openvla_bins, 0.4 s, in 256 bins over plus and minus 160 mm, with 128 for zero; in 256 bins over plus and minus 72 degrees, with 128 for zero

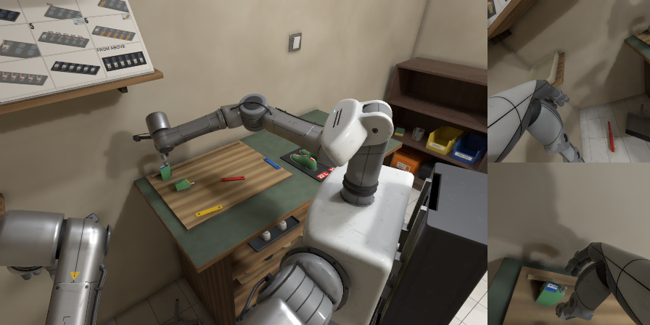R -334 -18 1210, 4 83 55, -23 -53 82, 61, tips 12 12 134, 25 89 135, 7 89 135, -11 43 71. L -383 239 582, 3 83 56, 84 28 -46, 104, tips 9 10 133, 25 -112 135, 7 -113 135, -11 -113 131. Base. Camera 761, -3 -83 -56

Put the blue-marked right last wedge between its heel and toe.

123 131 128 128 127 128 149 128 128 128 128 128 128 128 128 128 128 128 128 128 128 128 128 128 128 255 128 128 128 128 128 128 128 128 128 128 128 128 128 128 128
